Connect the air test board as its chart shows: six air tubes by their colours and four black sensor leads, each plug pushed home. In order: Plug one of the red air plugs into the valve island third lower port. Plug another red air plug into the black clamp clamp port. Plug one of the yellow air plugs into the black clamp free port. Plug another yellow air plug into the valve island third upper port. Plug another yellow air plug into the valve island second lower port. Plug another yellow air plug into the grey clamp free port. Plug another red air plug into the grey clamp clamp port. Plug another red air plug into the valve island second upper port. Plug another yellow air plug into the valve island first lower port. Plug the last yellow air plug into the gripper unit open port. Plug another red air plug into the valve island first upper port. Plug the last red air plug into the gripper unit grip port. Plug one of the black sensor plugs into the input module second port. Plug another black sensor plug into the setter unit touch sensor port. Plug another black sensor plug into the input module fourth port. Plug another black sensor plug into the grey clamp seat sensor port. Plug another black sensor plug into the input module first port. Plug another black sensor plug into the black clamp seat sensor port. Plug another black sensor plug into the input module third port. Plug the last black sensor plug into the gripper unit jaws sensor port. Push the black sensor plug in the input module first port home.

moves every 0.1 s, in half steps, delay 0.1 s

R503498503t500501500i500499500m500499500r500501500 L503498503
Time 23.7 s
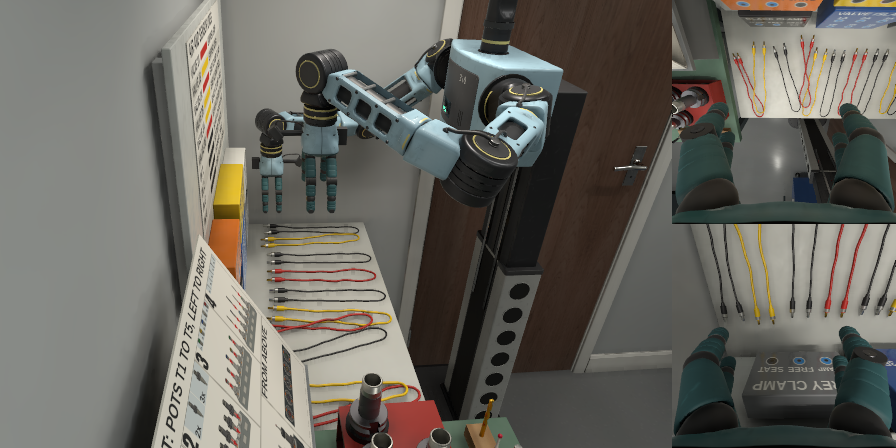C529 R465662571500600500512500401112t519434631i519566631m481566631r481434631e532612609 L499601464500600500487500599112t519566631i519434631m481434631r481566631e562571427

R524488494t500511500i500489500m500489500r500511500
R558474482t500509503i500486504m500486504r500514504
R589460474t500504500i500496500m500496500r500504500
R604454469t500509499i500491499m500491499r500509499
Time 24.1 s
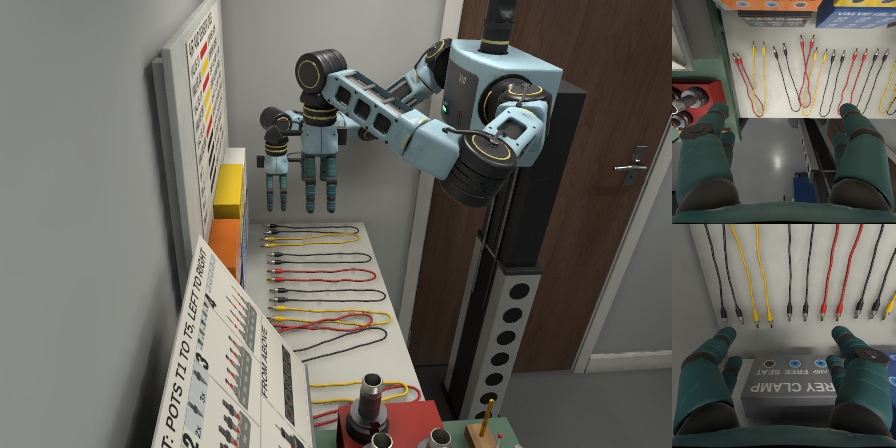C529 R470659570500600500512500401098t519442633i519556633m481556633r481444633e533614611 L499601464500600500487500599112t519566631i519434631m481434631r481566631e562571427

R608452467t500507498i500495498m500495498r500505498e533524523
R502498501500500500500t500509499i500493499m500493499r500507499
Rt500510499i500491499m500491499r500509499
Rt500512500i500490500m500490500r500510500
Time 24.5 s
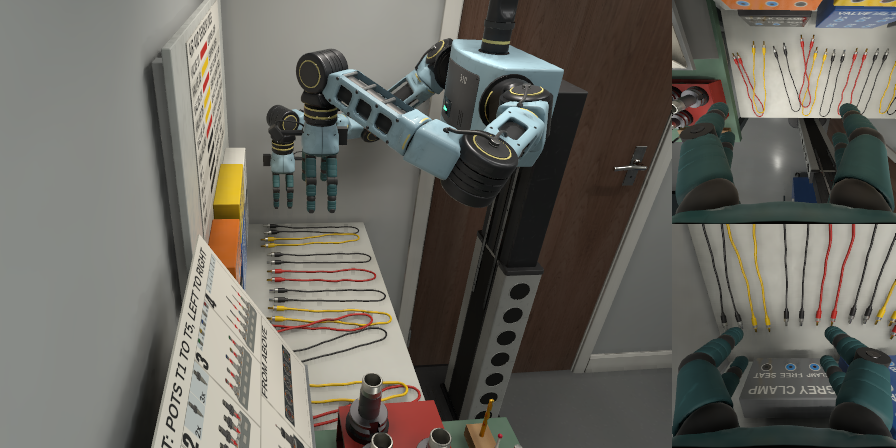C529 R473658569499600500512500401081t519452631i519549632m481549632r481451632e535616612 L499601464500600500487500599112t519566631i519434631m481434631r481566631e561571427

Rt500512500i500490500m500490500r500510500
R504498501t500510500i500489500m500489500r500511500
Rt500505500i500490500m500490500r500510500
Rt500504500i500496500m500496500r500504500
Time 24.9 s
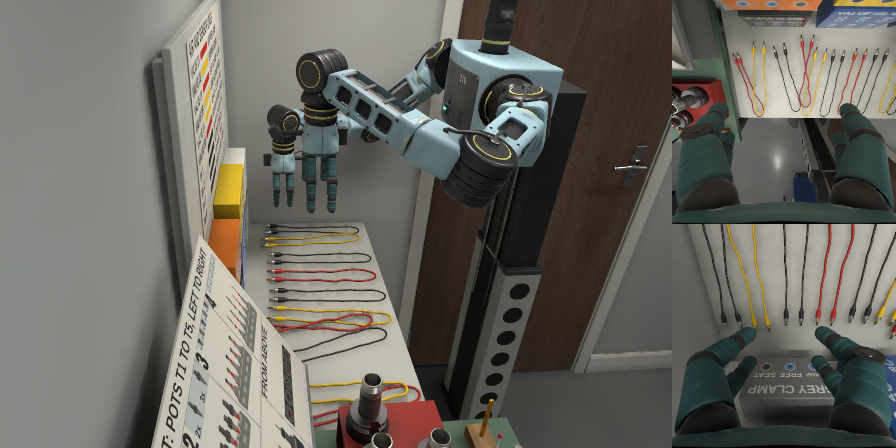C529 R473658568499600501512501401056t519465631i519537632m481537632r481463632e535616612 L499601464500600500487500599112t519566631i519434631m481434631r481566631e562571427

Rt500501500 B501504505
Rt500509499i500488498m500488498r500512498 B502513516
Rt500502499i500496499m500496499r500504499 B503524530
Rt500499500i500499500m500499500r500501500 B504535543
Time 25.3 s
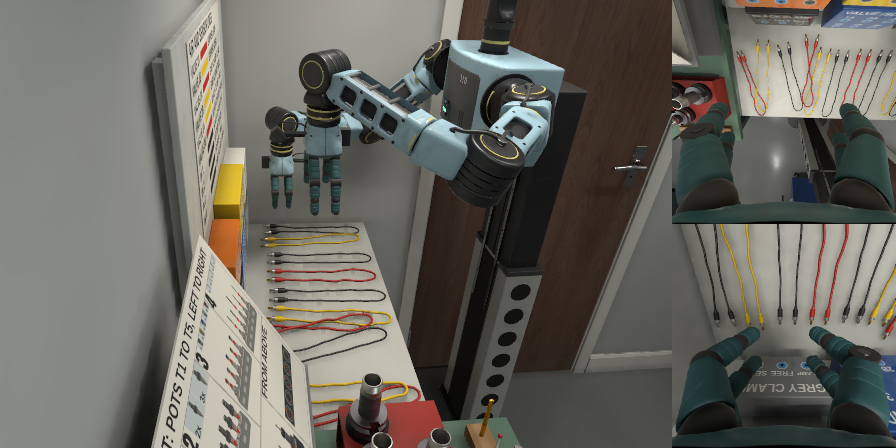C529 R472658558499600500517500401043t519471630i519530631m481530631r481470631e532616603 L503601455500600499483501598112t519566631i519434631m481434631r481566631e567571419

B505544555
B505550563
B505555568
B505557570
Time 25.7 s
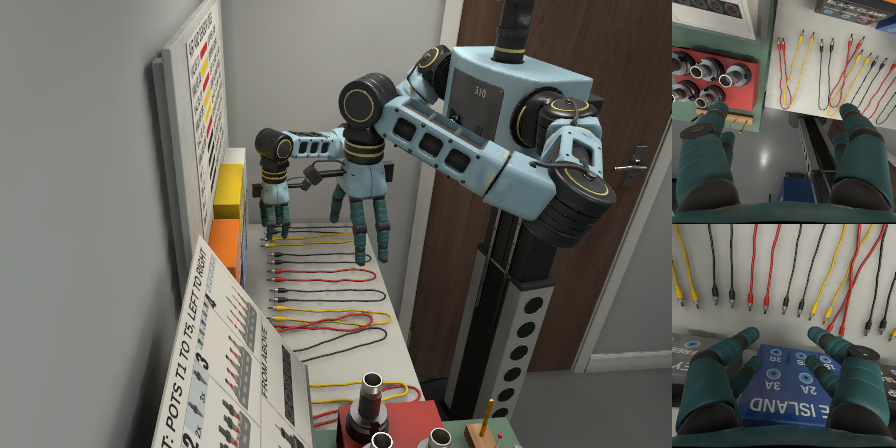C529 R472658516499600500533501406050t519467631i519533631m481533631r481467631e526616577 L520602419500600500467500594112t519566631i519434631m481434631r481566631e585571399

B505556570
B505552566
B505547559
B505539549
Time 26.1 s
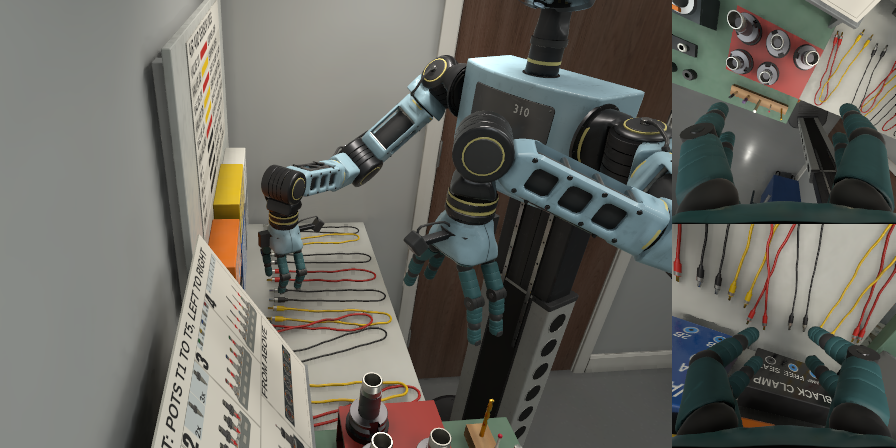C529 R484658464499600500552501414050t519467631i519533631m481533631r481467631e523616535 L550602379500600501448499586112t519566631i519434631m481434631r481566631e618571373

B504529537
B502518524
B501508510
hold
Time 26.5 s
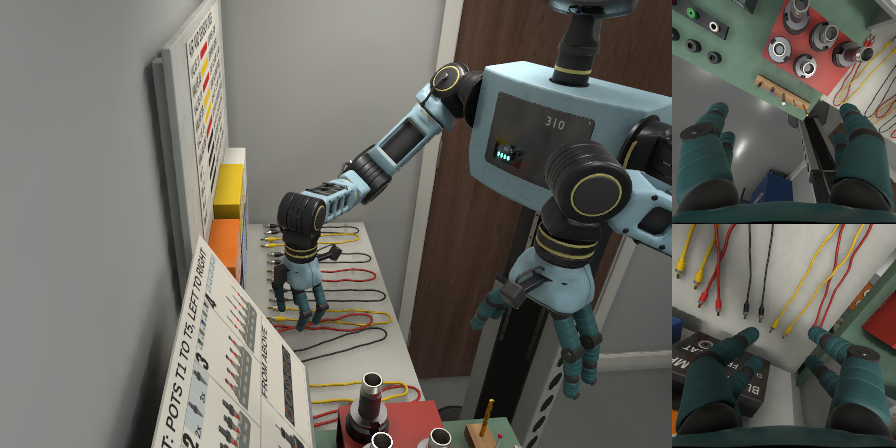C529 R493658441499600500560501420050t519467631i519533631m481533631r481467631e525616510 L568602363500600501440499580112t519566631i519434631m481434631r481566631e639571362

hold
hold
hold
hold
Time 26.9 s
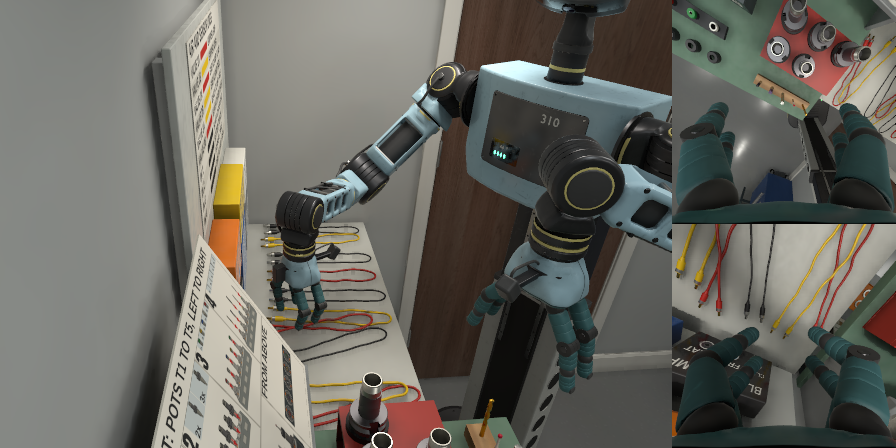C529 R492658442499600500560500420050t519467631i519533631m481533631r481467631e525616510 L566601364500600500440500580112t519566631i519434631m481434631r481566631e639571362

hold
hold
hold
hold
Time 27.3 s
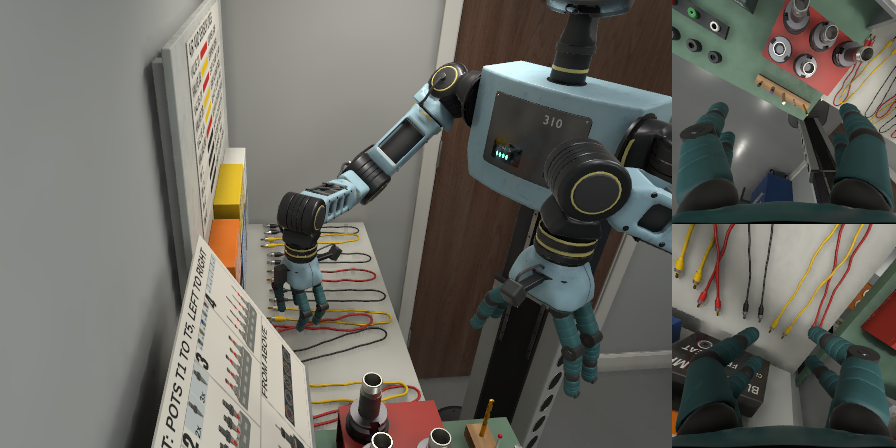C529 R492658441499600500560501420050t519467631i519533631m481533631r481467631e525616510 L567601363500600500440500580112t519566631i519434631m481434631r481566631e639571362

R498490499497502503500
R497466492495508509500e482484505
R495434485490516518500e466468515
R500406482483524525500e448450526
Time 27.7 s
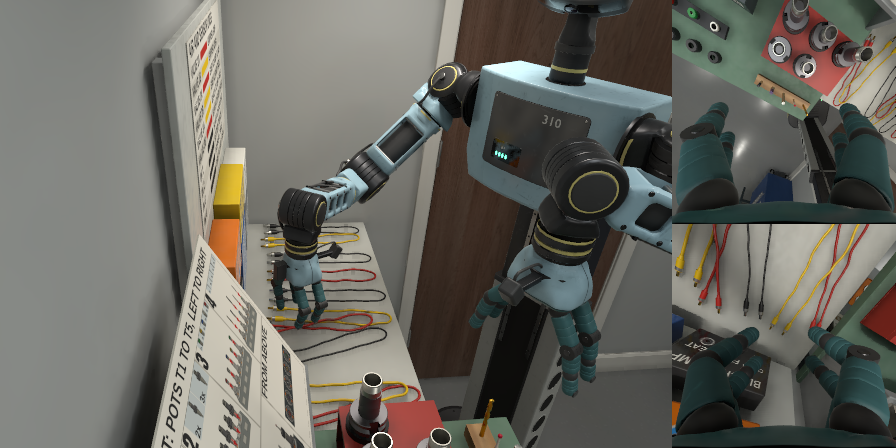C529 R491653440494600497556501417050t519467631i519533631m481533631r481467631e523614511 L567601363500600500440500580112t519566631i519434631m481434631r481566631e639571362

R516392488479532527500e439434539
R540392506477538523500e433418553
R566408531478542516500e434404567
R589436565485548505500e441398576
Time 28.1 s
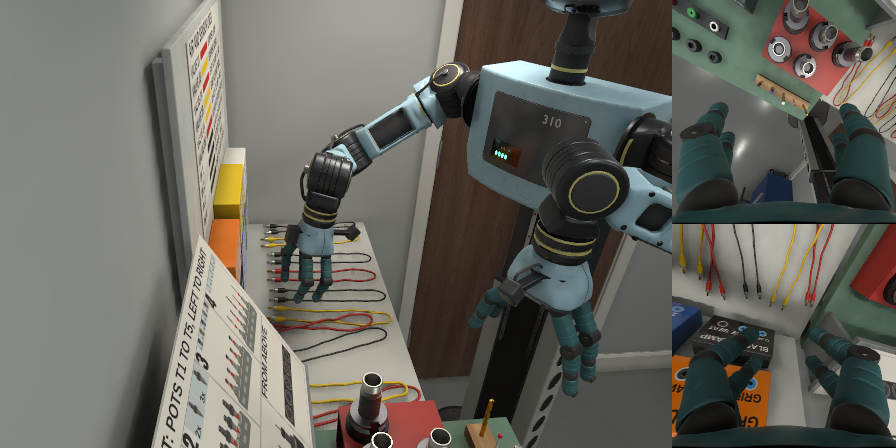C529 R495637438478597489541499409050t519467631i519533631m481533631r481467631e515605517 L567601363500600500440500580112t519566631i519434631m481434631r481566631e639571362

R604468597493554496500e453396584
R610492626501558487500e469402587
R607508639506558481500e484414585
R600512638510556477500e495428578
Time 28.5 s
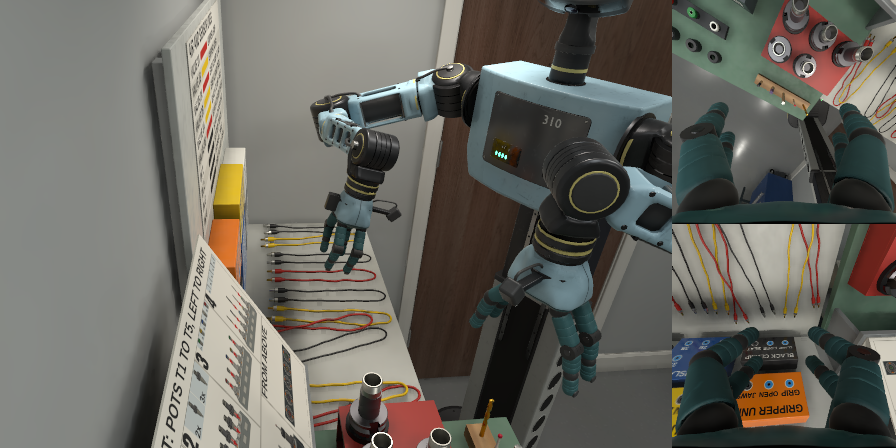C529 R512631454475596491511493401050t519467631i519533631m481533631r481467631e506588531 L567601364500600500440500580112t519566631i519434631m481434631r481566631e639571362

R584512619511550478500e503448561
R564508588512538484500e503466542
R539504553e502480525
R519502524505510494500
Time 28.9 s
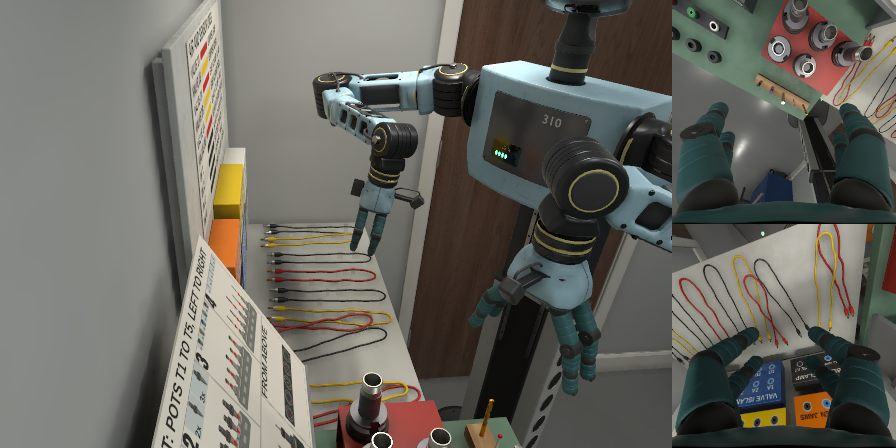C529 R526633474484599502483499402050t519467631i519533631m481533631r481467631e506577544 L567601364500600500440500580112t519566631i519434631m481434631r481566631e639571362

hold
hold
hold
hold
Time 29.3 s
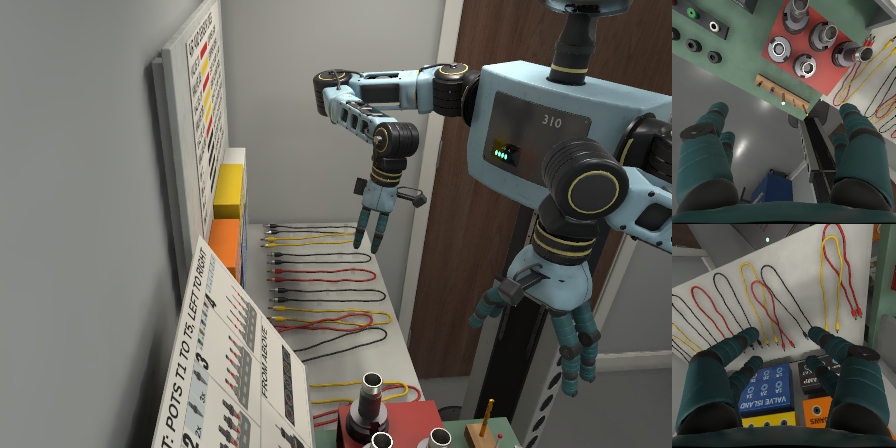C529 R526633475485599503481500402050t519467631i519533631m481533631r481467631e506577544 L567601364500600500440500580112t519566631i519434631m481434631r481566631e639571362

hold
hold
R503498503
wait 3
R503504503 L502504501
R503518503e500516500 L502516501e497518500
R502536501e500532500 L502534501e498534499
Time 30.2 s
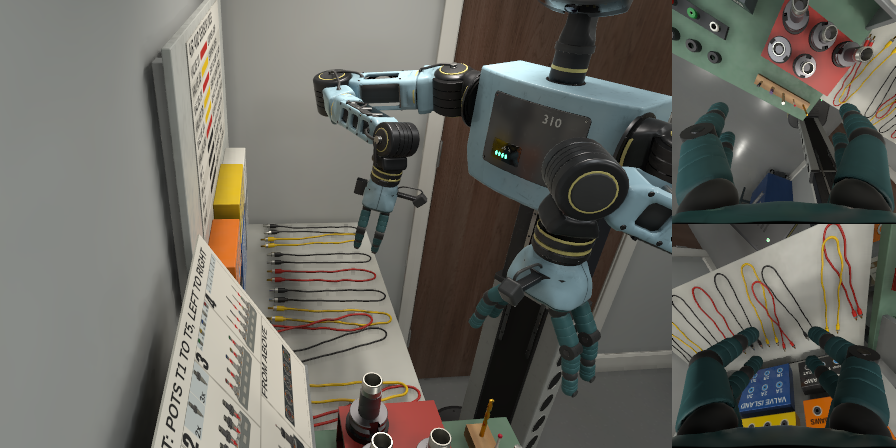C529 R527634475486599503481500402050t519467631i519533631m481533631r481467631e506577544 L567602364500600500440500580112t519566631i519434631m481434631r481566631e639572362

R500552503e500546500 L503550503e500548500
R499558502e500554500 L502558501e500554500
R502556501e500556500 L502558501e500556500
R502546501e500550500 L502546501e497550500
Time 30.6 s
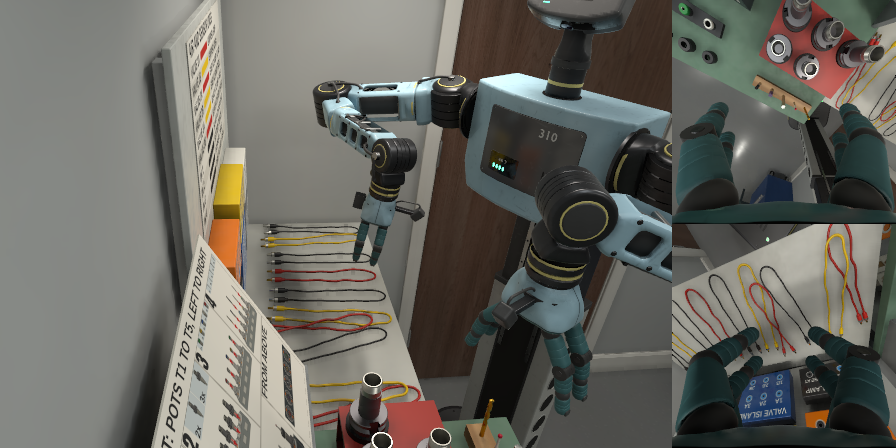C529 R527642475485599503481500402050t519467631i519533631m481533631r481467631e506583544 L567611364500600500440500580112t519566631i519434631m481434631r481566631e640578362

R503528503e498538499 L503528503e494538500
hold
hold
hold
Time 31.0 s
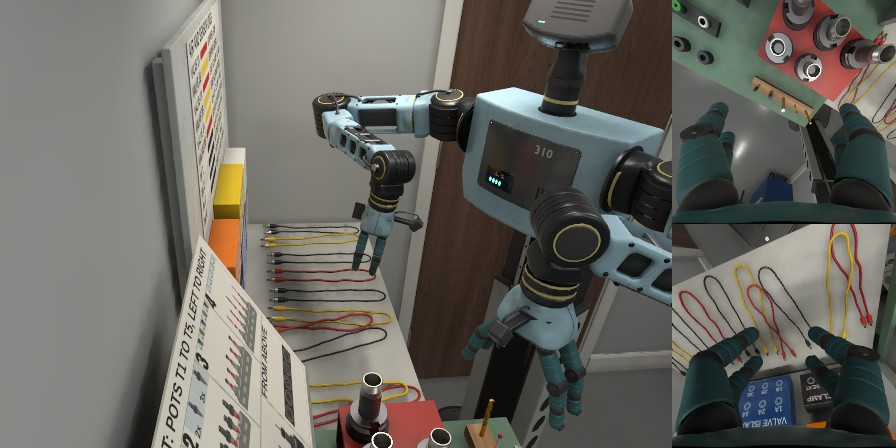C529 R527647475485599503481500402050t519467631i519533631m481533631r481467631e506591545 L567615364500600500440500580112t519566631i519434631m481434631r481566631e639585362

R502500501
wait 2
R464518471498494496500t500509500i500490500m500490500r500510500
R428538442497488492500t500512500i500488500m500488500r500512500
R401552421496482489500t500512500
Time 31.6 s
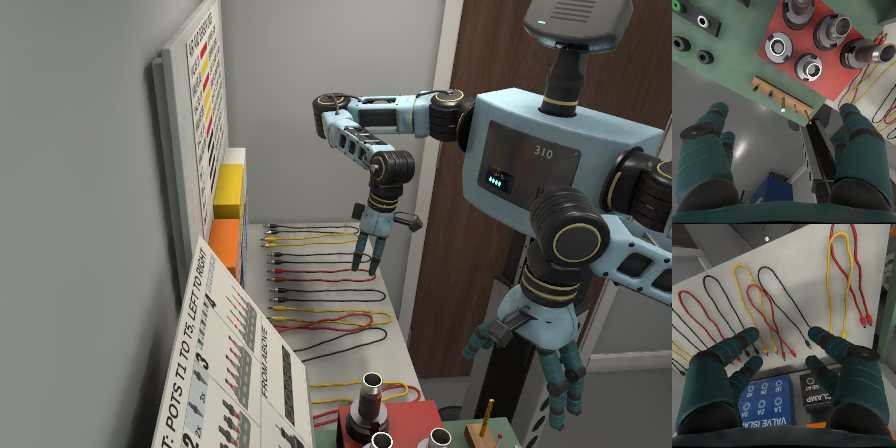C529 R524648473487599503483500402043t519470631i519530632m481530632r481470632e506592543 L567615364500600500440500580112t519566631i519434631m481434631r481566631e639585362

R394556415498480487500t500508498i500487497m500487497r500513497
R392556414496478489500t500503500i500497500m500497500r500503500
R394556415498480490500t500510497i500484495m500484495r500516495e495520421 L502498501
R401562421497480492500t500499501i500502501m500502501r500498501e499520416
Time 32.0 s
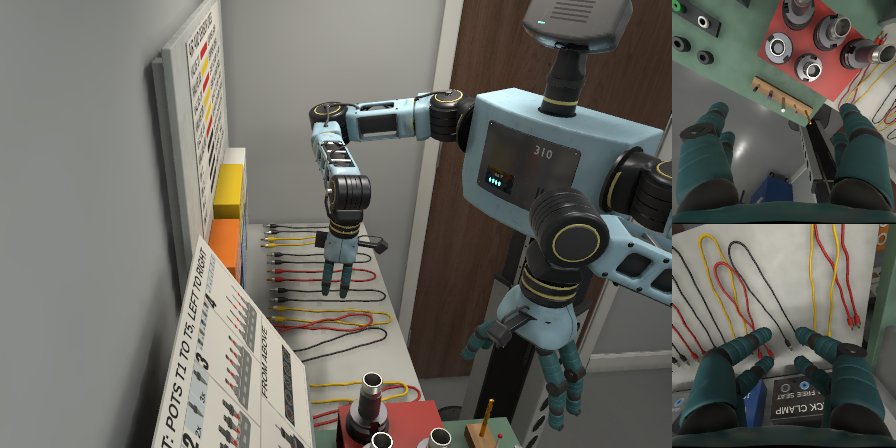C529 R506658458495600501494501400022t519480630i519518630m481519630r481481630e504595532 L567616363500600500440500580112t519566631i519434631m481434631r481566631e639585362

R410572429497482492500
R428584442497486495500
R445592457497490497500
R463598470497494500500
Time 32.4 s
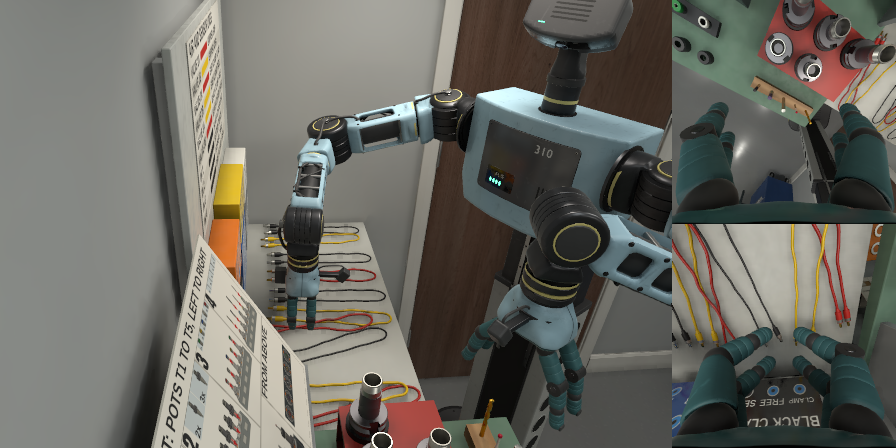C529 R491671446501600501504501400023t519480631i519519631m481519631r481481631e506601518 L567615363500600500440500580112t519566631i519434631m481434631r481566631e639585362

R475600480497496500500
R482600487
R487594491499496502500
R492566493
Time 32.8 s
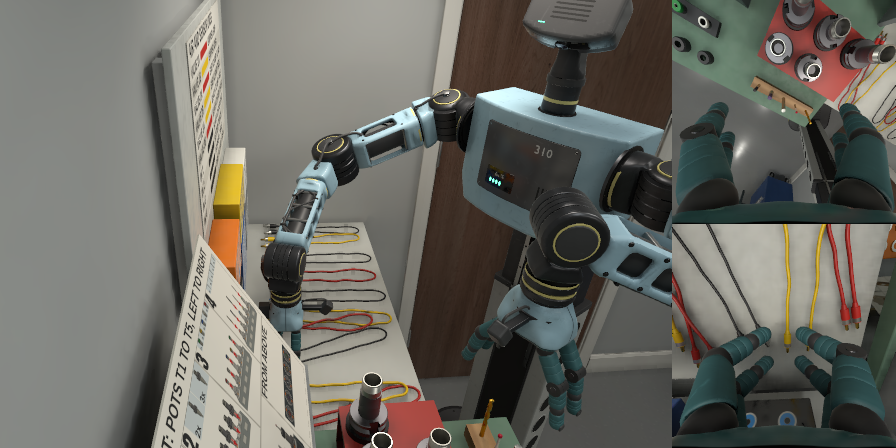C529 R486686442502600501506501400025t519479631i519520631m481520631r481480631e509606511 L567615363500600500440500580112t519566631i519434631m481434631r481566631e640585362

R497534497
hold
hold
R502500504
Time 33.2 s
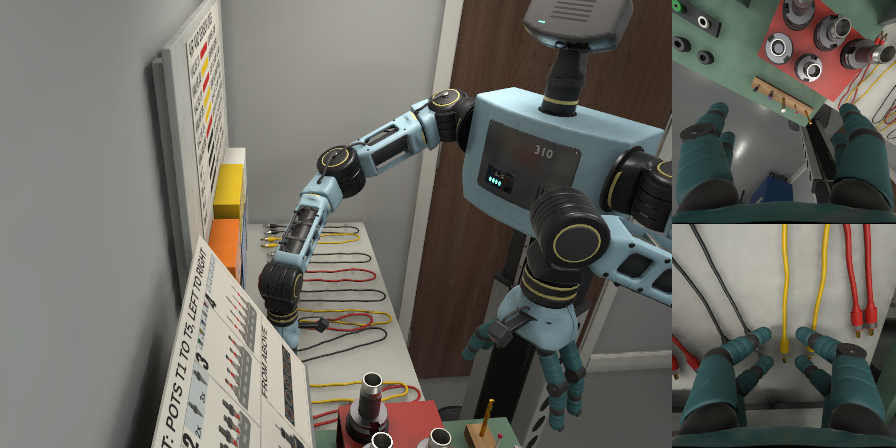C529 R485695441502600500507500400025t519479631i519520631m481520631r481480631e512610507 L567615363500600500440500580112t519566631i519434631m481434631r481566631e640585362

hold
R502512501
R501532498
R501546498
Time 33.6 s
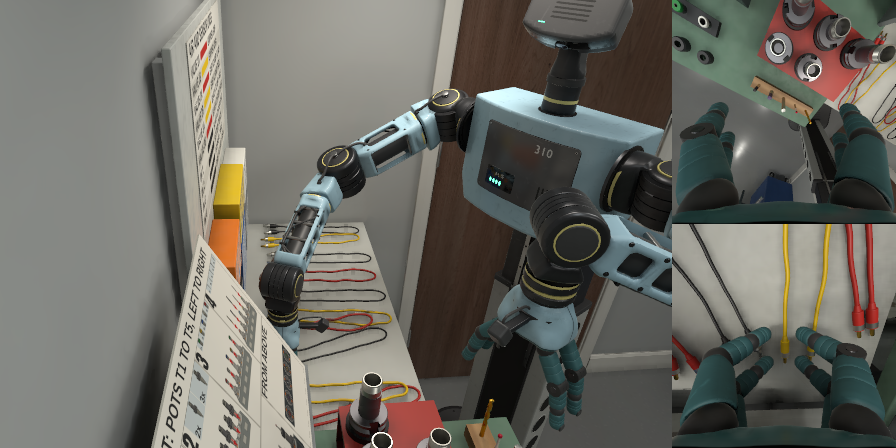C529 R485696441502600500507500400025t519479631i519520631m481520631r481480631e513611505 L567615363500600500440500580112t519566631i519434631m481434631r481566631e639585362

R502550501
R503544503
R502538501
R502528501t500505500i500495500m500495500r500505500
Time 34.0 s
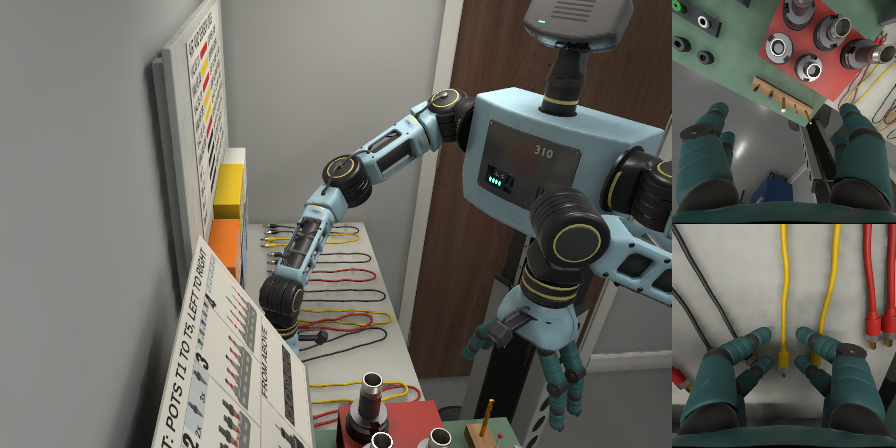C529 R485704441502600500507500400025t519479631i519520631m481520631r481480631e516614502 L567615363500600500440500580112t519566631i519434631m481434631r481566631e639585362

R502516501
R502514504498500499500t500505500i500495500r500505500
Rt500505500i500495500m500495500
Rt500505500i500495500m500495500r500506500
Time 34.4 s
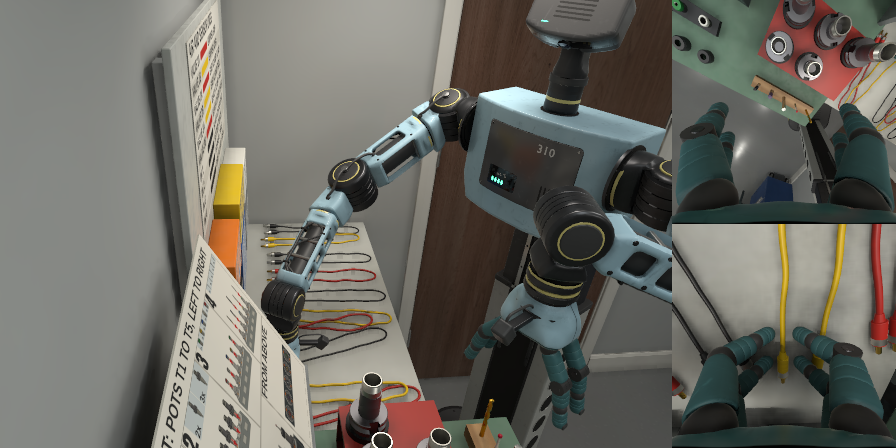C529 R485705440501600500507500400015t519484631i519516631m481519631r481479631e518615500 L568615364500600500440500580112t519566631i519434631m481434631r481566631e639585362

Rm500494500r500501500
hold
Rm500494500
Rm500494500r500501500
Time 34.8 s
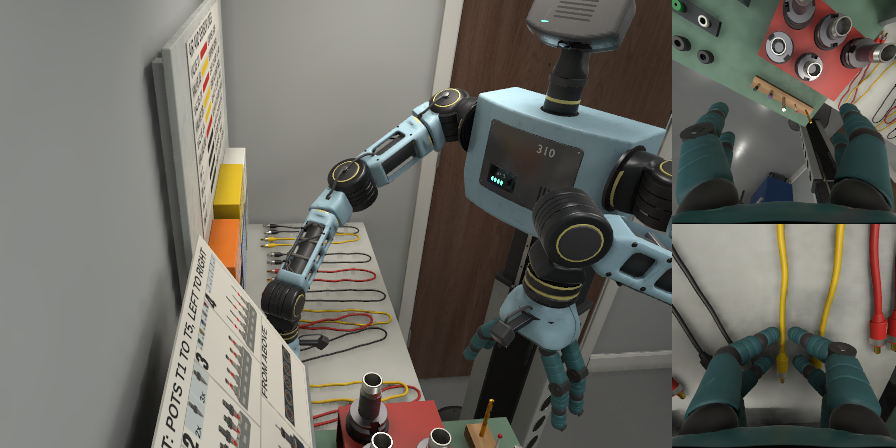C529 R485705440500600500507500400007t519489631i519511631m481517631r481478631e518615500 L567615363500600500440500580112t519566631i519434631m481434631r481566631e639585362

Rt500503499i500495498m500494498r500506498
Rt500507497i500488495m500488495r500514496
Rt500511495i500482492m500481492r500521493
Rt500511495i500483491m500482492r500520493
